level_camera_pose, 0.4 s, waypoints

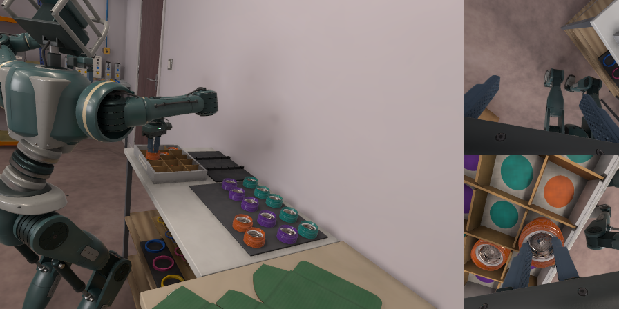R -287 423 1249, 0 100 0, -42 0 -91, 29. L -670 198 1382, 0 100 0, 90 0 -43, 110. Base. Camera 499, 4 30 95, 99 -15 0
R428606562500600500458500409029 L333550595500600500590500457110 B500500500

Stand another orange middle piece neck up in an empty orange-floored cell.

R428614562500600500458500409034
